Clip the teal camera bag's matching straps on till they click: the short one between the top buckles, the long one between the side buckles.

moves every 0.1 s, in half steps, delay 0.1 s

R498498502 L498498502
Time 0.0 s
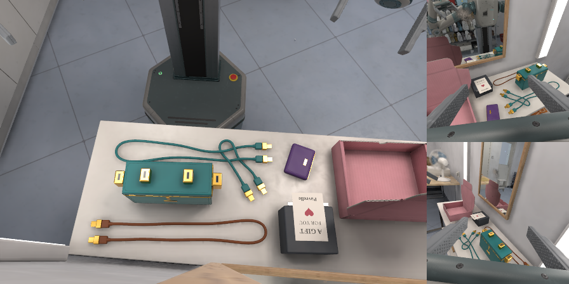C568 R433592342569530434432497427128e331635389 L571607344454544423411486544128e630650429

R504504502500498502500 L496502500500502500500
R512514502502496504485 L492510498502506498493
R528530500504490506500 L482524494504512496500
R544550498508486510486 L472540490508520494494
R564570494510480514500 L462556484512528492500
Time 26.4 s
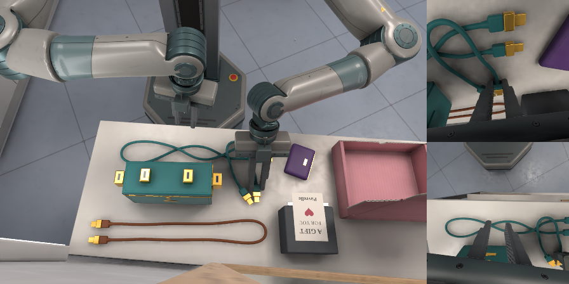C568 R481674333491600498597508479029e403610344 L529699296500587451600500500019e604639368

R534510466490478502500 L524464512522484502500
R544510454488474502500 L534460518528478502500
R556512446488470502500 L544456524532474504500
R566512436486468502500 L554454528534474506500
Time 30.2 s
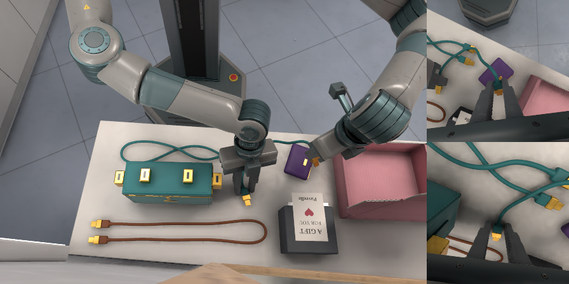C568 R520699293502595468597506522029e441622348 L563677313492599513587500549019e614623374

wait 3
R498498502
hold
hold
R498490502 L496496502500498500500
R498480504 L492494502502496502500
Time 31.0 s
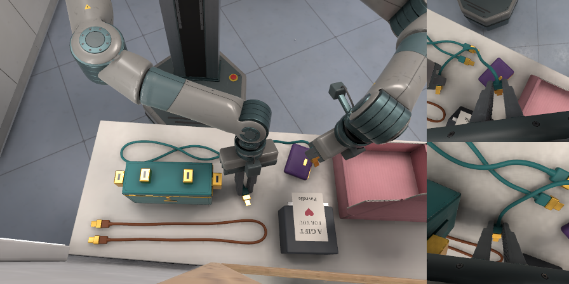C568 R520699293501595468597506523019e442622348 L563677313492599513587500549019e614623374

R496456508502504500500 L482490500506492504500
R492436512506508500500 L474488500510488506500
R488418518514516502500 L464484498512484508500e480490474
R484412524520522502500 L460482498512482508500e482484476
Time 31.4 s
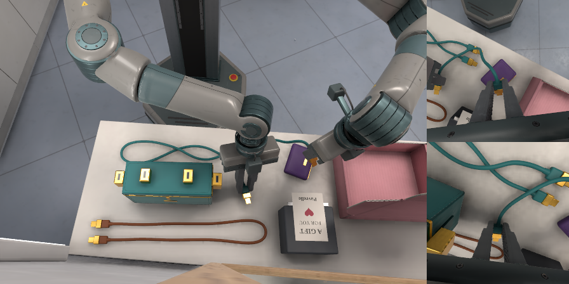C568 R520694294500595469598506521019e441618348 L560676312490598516585500553019e613623372

R484412530526530502500 L454478498512480510500e480484474
R480420532528534502500 L454478496512482510500
R476428532530536502500 L454476496512482510500
R474432532532536500500 L452476494512484510500
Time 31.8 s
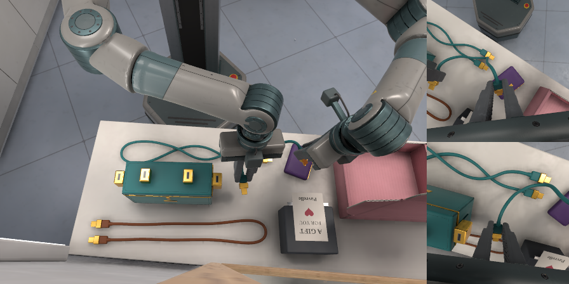C568 R517679298496598483600505506019e443610348 L553673312483596522579500562019e610621368

R470434534532536498500 L450474494510482510500
R466434534532536496500 L446472494510482510500
R460434532530536494500 L440470492510482512500
R456436530530536492500 L436468490512480514500
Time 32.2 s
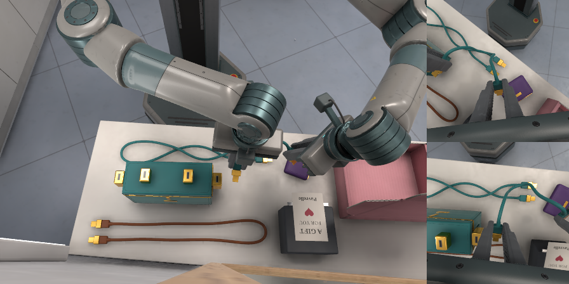C568 R513668303495600502599505485019e444605348 L545669310474593526572500570019e606621365

R450438528530536490500 L432466488512480514500
R446442524530536488500e438486488 L430464488512480514500
R442444520528536486500 L428462488510480514500
R438448518528536486500 L428462486510480514500
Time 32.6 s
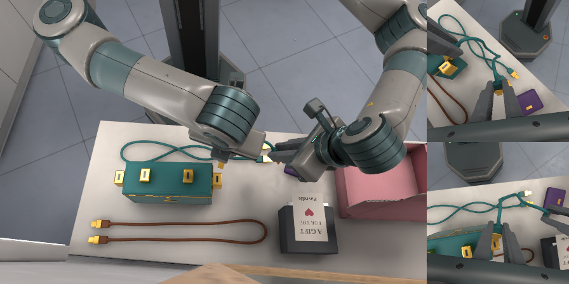C568 R505658308504598520593503465019e435603346 L534664308464589529563500578019e601621360

R436452514528536484500 L428462486508480516500
R436458510528536484500 L428462486508480516500
R434462504526536482500 L430464486508480516500
R434464500524536480500 L430464486508480516500
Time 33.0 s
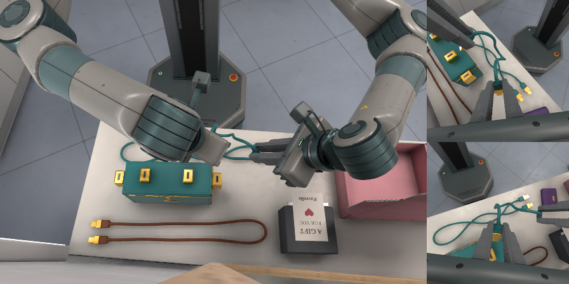C568 R495649310519593533584502446019e419603344 L522657306453583529553500585019e597622357

R434468496522536478500 L432466486508480516500
R434472492522536478500 L432466486508480516500
R436476490520536478500 L434468486508480516500
R438480488520536476500 L438470486506480516500
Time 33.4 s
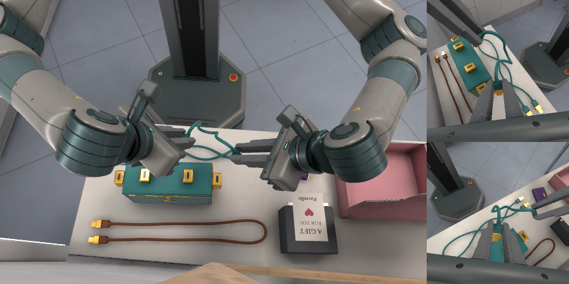C568 R484644309538584539570501429019e402608344 L510652303442577527543500590019e593623354

R442484486518536474500 L440472488504480516500
R444488482518538474500 L442474488504480516500
R446490480516538472500 L444476488504480516500
R450492480514538472500 L448480488504480518500
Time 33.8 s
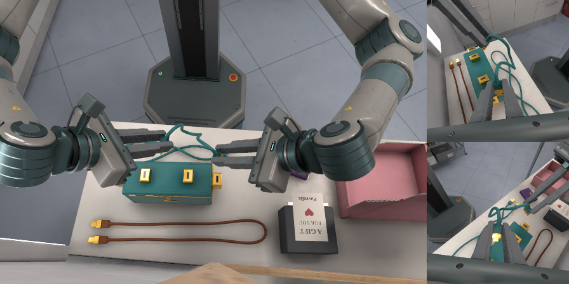C568 R474641306558573537553501415019e385615348 L500647301433571522532500595019e591624353

R454498480512536472500 L454484488504482518500
R460500480510536472500 L458486490504482516500
R464502480508536470500 L464488490502482516500
R470504480508538470500 L466490492502482516500
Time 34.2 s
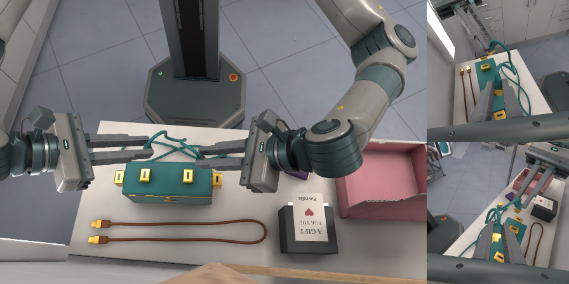C568 R466641303574561528536500407019e370624354 L492645298425564517522500597019e590628353

R474508482506538470500 L472496494502482516500
R480510484506536470500 L478498496502482516500
R486512488504534472500 L484502496500484514500
R492510492502530476500 L488502498500486514500
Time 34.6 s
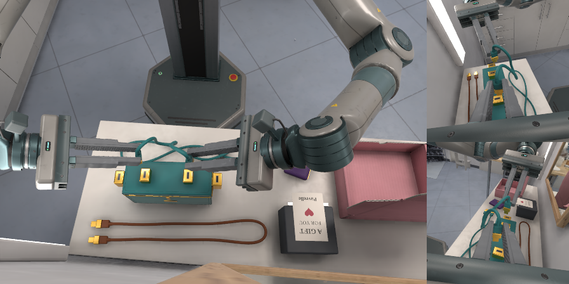C568 R461642299588546512514500401019e359636363 L487644297418556510512500599019e592632356

R496508494500522482500 L492504500500490510500
R498504498500514488500 L496502500500492506500
R500502500
L500500500500498502500
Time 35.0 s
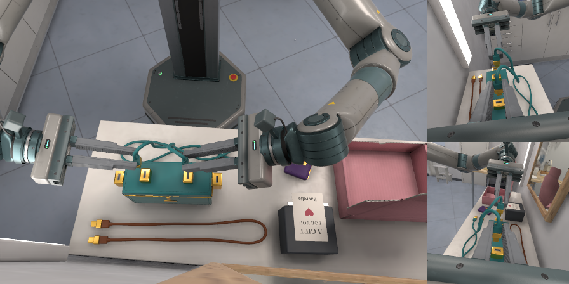C568 R460644297594533497497500400019e353644370 L485645296414550503503500600019e594635358

L500498502
hold
hold
hold
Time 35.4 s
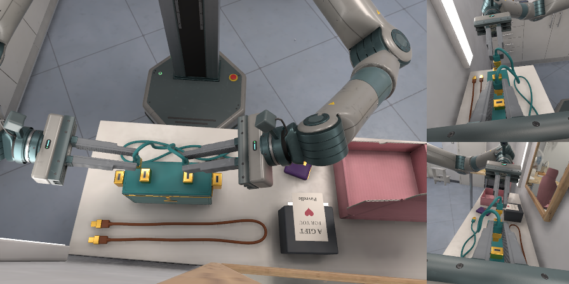C568 R460645297595532496496500400019e353645371 L485645296413549502502500600019e594636359

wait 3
R500506500500500498500 L500506500
R500514498 L498516500
R500526494500502496500 L498530496
R500532490 L498536496
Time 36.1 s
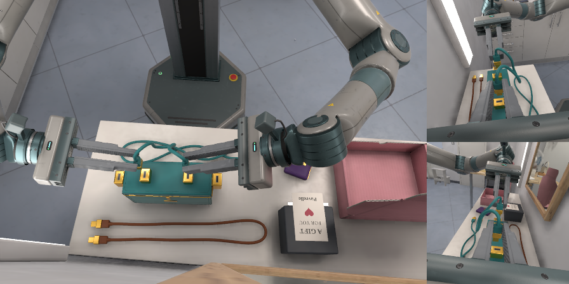C568 R460646297595531496496500400019e353646371 L485647296413549502502500600019e594636359

R500532492 L500534496500502500500
R500526494 L500526498
R500518498 L500516500
R500512502 L498512502
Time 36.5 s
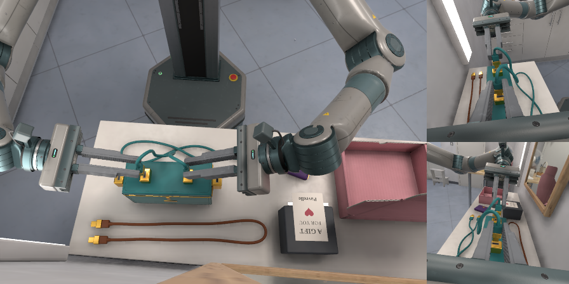C568 R460651295595530495495500400019e355649371 L485652294413549503503500600019e593639359

R500510504 L498510502
R500510504 L498510502
R500508502 L498508502
R500506502 L498506502
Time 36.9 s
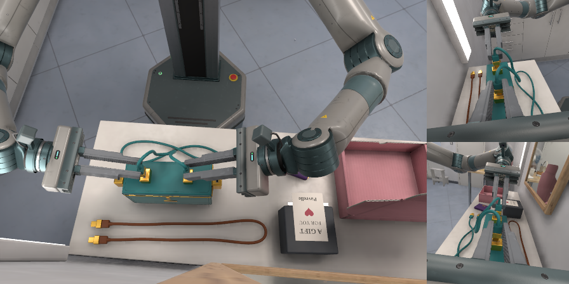C568 R460654295595530495495500400019e355650372 L485654294413549503503500600019e593640359

hold
R500502502 L500504502
hold
hold
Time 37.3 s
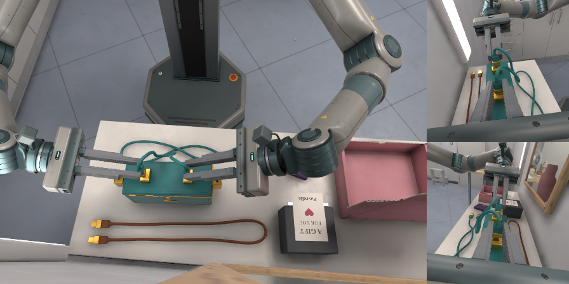C568 R460654295595530495495500400019e355651372 L485655294413549503503500600019e593641359

R500506502 L498506502
R500510502500500502500 L498510502
R502516502 L498516502500500496500
R502520502500500504500 L498522502
R502524502 L498522502502500496500
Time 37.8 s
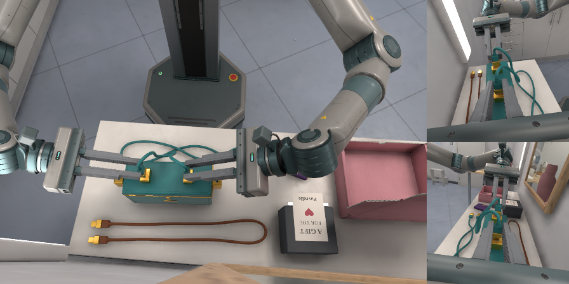C568 R460654295595530495494500400019e356651372 L485655295413549503503500600019e593641360

R502524502500500504500 L498526502502500494500
R502526502 L498528502
R502526502502500506500 L498528502502500494500
hold
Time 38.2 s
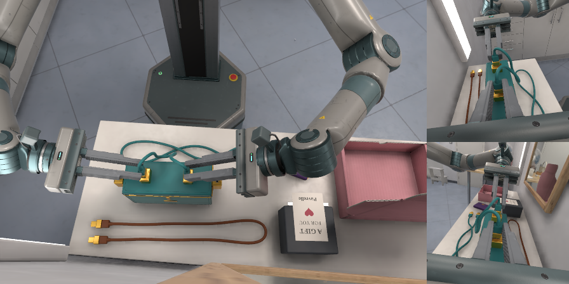C568 R460656295595530494494499400019e356652372 L485656295413549502503501600019e592642360

hold
hold
hold
hold
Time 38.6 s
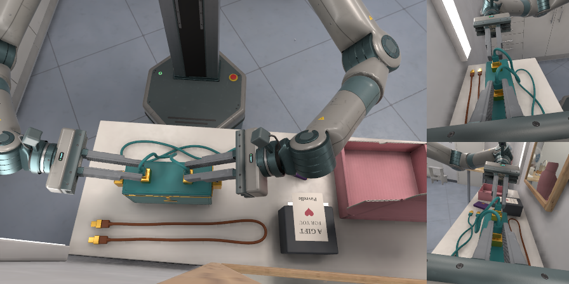C568 R460657295595531494494499400019e356652372 L485657295413550502503500600019e592642360

R502512502502498502500 L498516502502500496500
R500506502 L498510502502500498500
R500498502502500500500 L500502502
R500492502502500500500 L500494502500500500500
R500490504 L500492504
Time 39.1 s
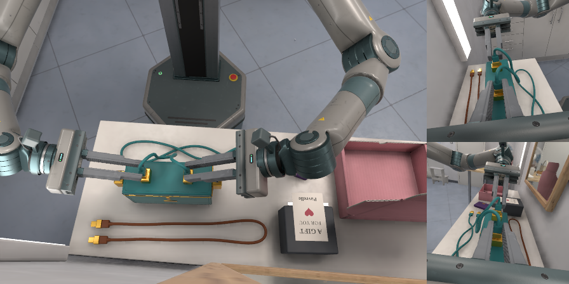C568 R460657295595530495495500400019e356652372 L485657294413549503503500600019e592642360

hold
R500494504 L500498504500500498500
R500500504500500502500 L498504504
R500506504 L498508504500500496500
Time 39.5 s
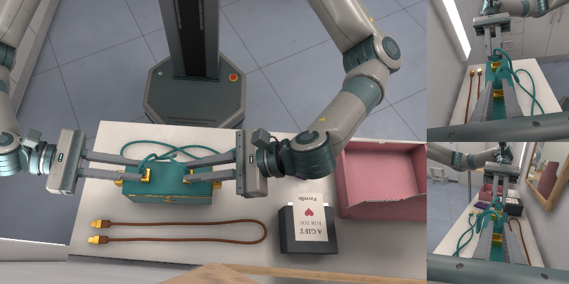C568 R460657295595531495494501400019e356651372 L485657294413550503503499600019e593642360

R500508504 L498510502
L500510502
hold
hold
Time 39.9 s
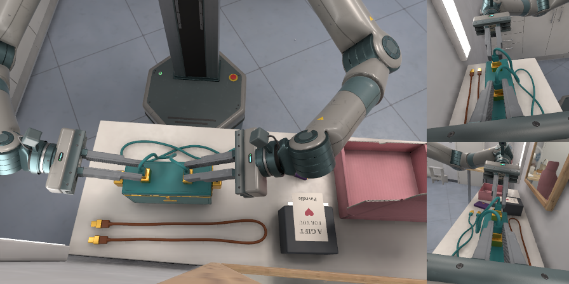C568 R460657295595531494494500400019e356651372 L484657295414550503503500600019e592642360

R502504502 L500506502500500498500
R502500502500498500517 L500504502500500500517
R500498502500500498500 L502500502
R498494502500500498500 L502498502500500502500
R490488504 L510486502
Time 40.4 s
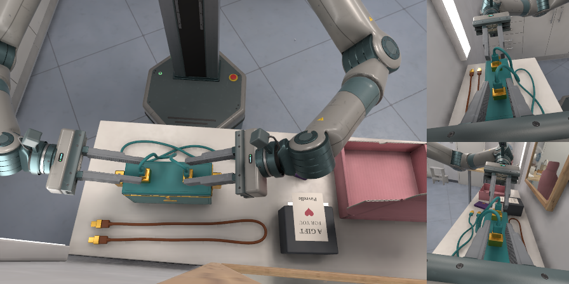C568 R460657295595531495495500400036e356652372 L484658294413550503503499600036e592642360

R478482506 L520478504
R460476506 L534468502
R448470504 L546460502
R448472502 L546462502
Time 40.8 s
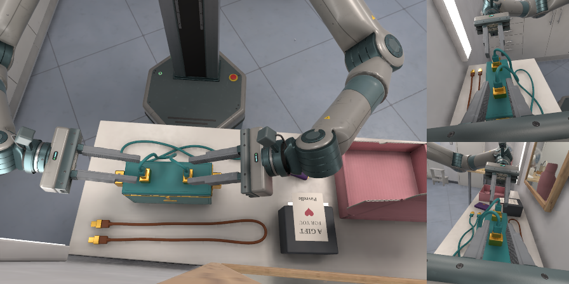C568 R457655295595530495494500400036e354651373 L487655294413549503503500600036e594641361

R460476504 L536468502
R478486504 L520480502
hold
R498498502
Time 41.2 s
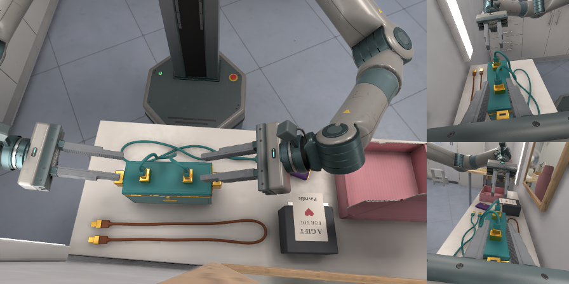C568 R450651296595530495494500400036e350648375 L494650294413549503503500600036e597638362

hold
hold
hold
R498500506500504502500 L498498502500500496500
R498504510500508506500 L496498502500500490500
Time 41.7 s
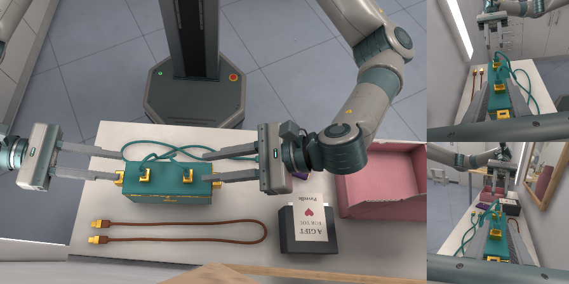C568 R449651296595530495494500400036e350648375 L494649294413549503503500600036e598638362

R496508516502516512500 L494498504500500480500
R494512520502524516500e454474526 L492498504500500472500
R490516526504530522500 L490498504498500464500
R490520532506536526497 L490498506498500460497
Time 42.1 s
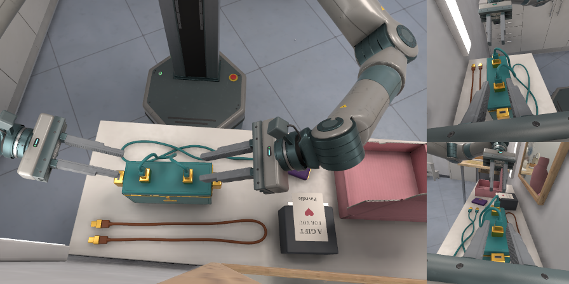C568 R449653298592537485484501401036e345646378 L493649294419559503503499600036e596634360

R490520536506538526500 L492500506498500456500
R490520538508538526500 L496502506500500456500
R492518538510538526500 L500504508500500456500
R492520538512538526500 L504504510500500458500
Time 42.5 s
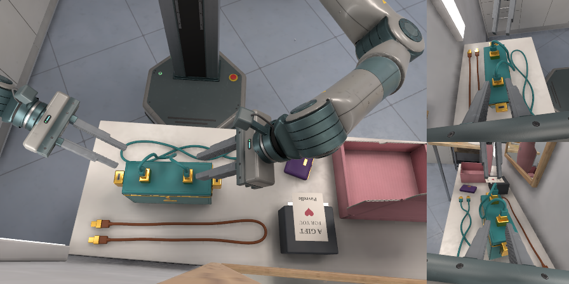C568 R447656303581550470465501406033e335637384 L492650295434575502503500600033e592624353

R492520538514538524500 L508506512500498458500
R492520538514540524500 L510510514498498458497
R494518538516540522497 L514512516498500460500
R496518540518540522500 L518514518500500460500
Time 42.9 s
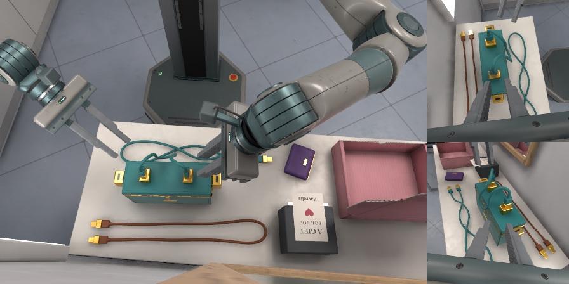C568 R446660310562565457442501418032e333631384 L493652297458591501502500600030e585616348

R496518540520540522500 L524516518500500462500
R496520542520540522500 L526520520500500462500
R496520542520540520500 L530524524500500462500
R498520544522540518500 L534526526500500462500
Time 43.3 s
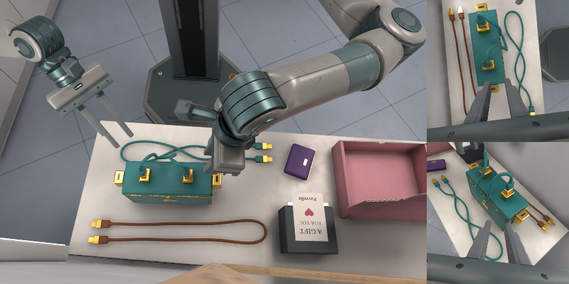C568 R445664317542577452424501435030e338629378 L497655300480598501502500600030e580610345

R500518546524538516500 L538530528500500464500
R502520548524538516500 L540534528500500466500
R504520550526538516500 L544536528500500466500
R506520550526540514500 L546540532500500466500
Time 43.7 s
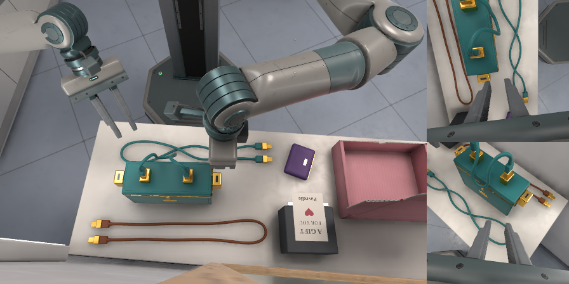C568 R445668325524587456411501454030e347628369 L504661304501600500502500600030e577608344

R508520550526540512500 L548542532500500466500
R508520550526538510500e560496462 L548546532500500468500e494448498
R510520552528538508500e550478466 L548548532500500470500e492440498
R512520552528538506500e546468468 L550546530500500470500e490440496
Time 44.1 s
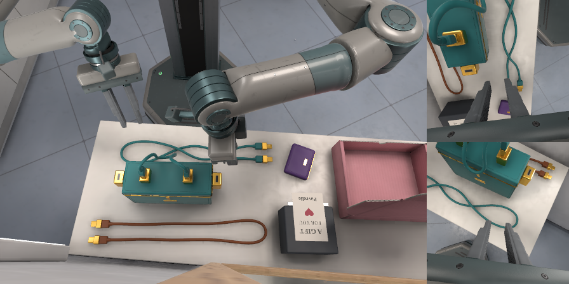C568 R447672333509594467403501476030e357627362 L512669309520598500502500600030e576606343

R514520554528540504500e540460472 L548550530500500472500e488478496
R516522554528540504500e536472476 L548550528500500472500e482498492
R518520554530538502500e534492482 L542550524500500472500e476502490
R520520552530538500500e530510488 L536550522500500472500e466498488
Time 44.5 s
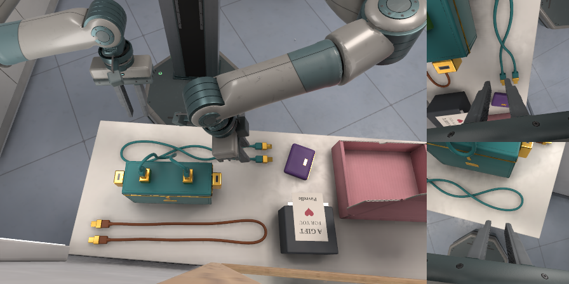C568 R450676342501598482400501500030e365621356 L520677313537593499502500600030e574599343

R520518550526536498500e522506490 L528546518500500476500e462502484
R520516544522532496500e516490492 L522538512500500480500
R516512534516522498500e508490494 L514528508500500486500
R510508524512514498500 L508518506500500490500
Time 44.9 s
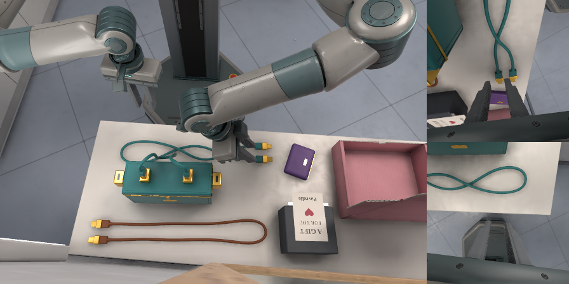C568 R453679350500600497402501520030e369621354 L525685316550587499502500600030e569599341

R506504514508508498500 L504508504
hold
hold
hold
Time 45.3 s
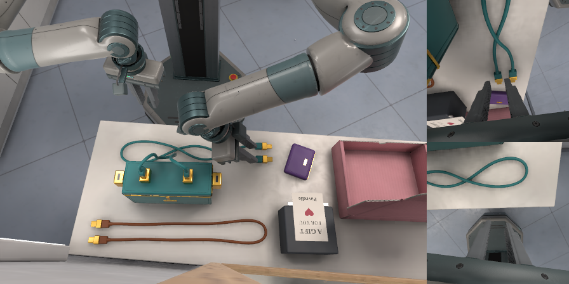C568 R454680352501600502403501525030e370621354 L526687316552585499502500600030e567601340

L506508502
L512520502
L520532504
L524540504
L522540504
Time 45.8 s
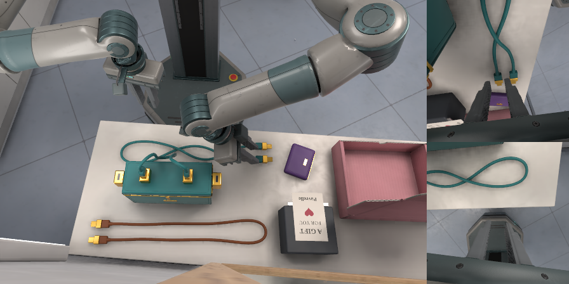C568 R454680352501600502403501525030e370621354 L528690316552585499502500600030e568602340

L514536502
L508528502
L504522502
L502514502
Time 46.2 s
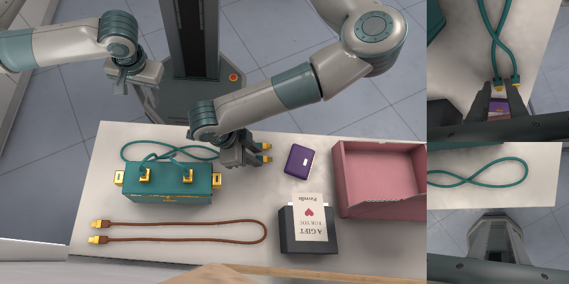C568 R455680352501600502403501525030e370621354 L531697316552585499502500600030e570606341

hold
hold
L500498502498500500470
hold
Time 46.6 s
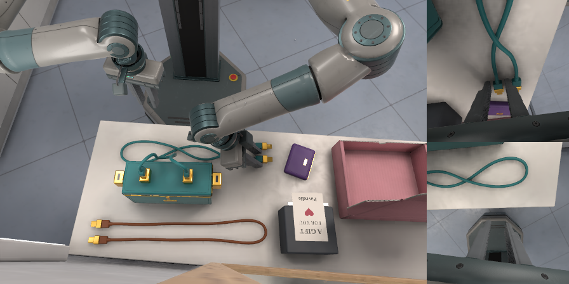C568 R454680352501600502403501525030e370621354 L531699316552585499502500600030e570607341

hold
hold
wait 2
R506504502500504500500 L500494500
R518508500502510500500 L500486500500500502500
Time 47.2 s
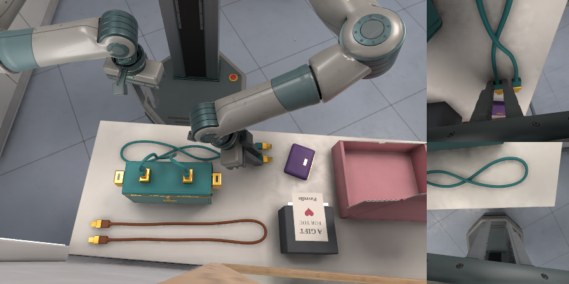C568 R454680352501600502403501525030e370621354 L531699316552585499502500600019e570607341

R538518496506518498500 L500474500500500506500
R558522494510526496500 L502464498500500512500
R576526487514534494500 L504458496500500518500
R590526483516540492500 L506454492500500524500
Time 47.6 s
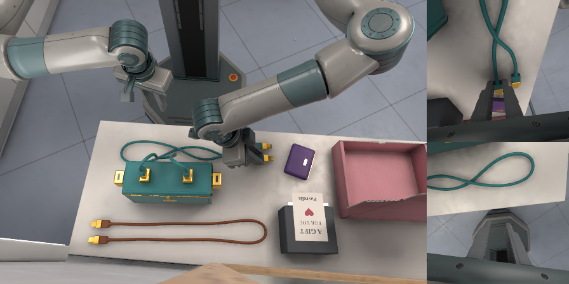C568 R461683350503600506407501536030e374624352 L531695316549587499502500600019e573605342

R598524479516544492500 L510454488500500526500
R602518475514544490500 L512456486500500528500
R606512471514544488500 L514460484500500528500
R606504469514544488500 L516462480500500528500
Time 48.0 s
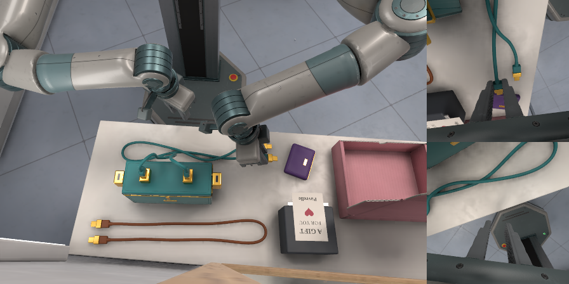C568 R478687346510599514419500559030e387630350 L533687313534594499502500600019e583601347

R604500467512544486500 L518466478500500526500
R602496465512544486500 L518468478500500524500
R600494461510544484500 L518470478500502524500
R598490461510546484500 L518472476500502524500
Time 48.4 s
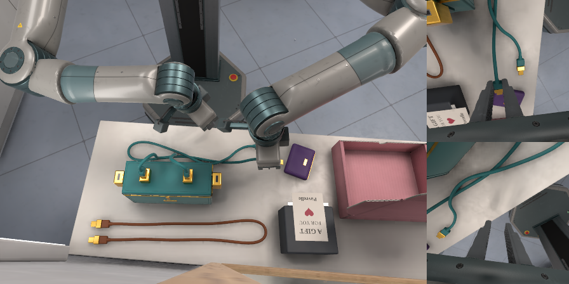C568 R497688340522596518437500578030e399634348 L536682309519598500502500600019e593600353

R592492463508544482500 L516472474500500524500
R586490465508544482500 L514472476500500524500
R578492465506544482500 L512472476500500524500
R570492470506544480500 L510474476500500524500
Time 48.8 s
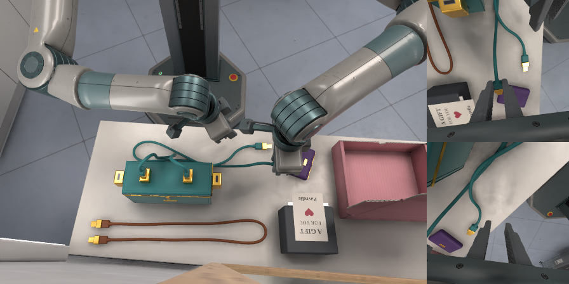C568 R513686333535592516460500592030e408637348 L539677304505600500503500600019e600600358

R560496472504546480500 L508474476500500524500
R550500476502544480500 L504472478498500524500e516502514
R538504480502542482500 L500472480498500522500e514498514
R528506486502536484500 L498474484498500520500
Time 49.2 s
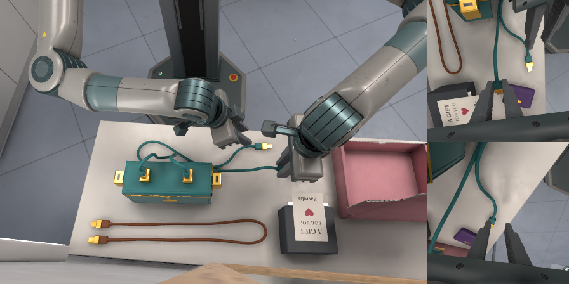C568 R523686328548587507485500599030e411641349 L541673300490599500503500600019e605601362

R516504492500528486500 L498480490500500514500
R508502496500518490500 L498484494500500510500
L496490498
R500500500500504498500
